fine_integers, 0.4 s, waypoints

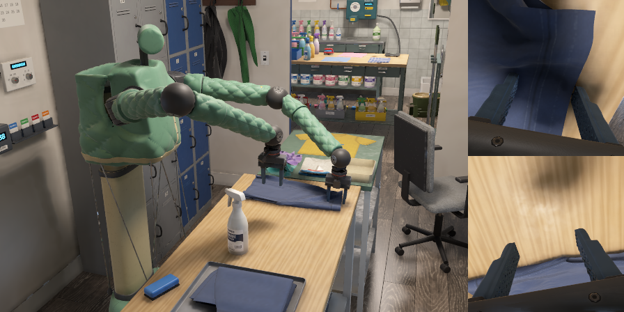R 727 -175 1032, 0 0 -100, -100 2 0, 64. L 964 70 865, -6 0 -100, 100 -1 -6, 61. Base. Camera 1237 -2026 1861, -32 88 -35, 94 33 -3
72731,-17516,103151,22028,-22398,-16,6429,96437,7015,86464,-22018,-21809,664,6102,0,0,0

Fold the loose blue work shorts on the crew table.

72746,-17507,103149,22035,-22402,-24,6429,95633,7015,86114,-22049,-21834,551,4099,3,6,2
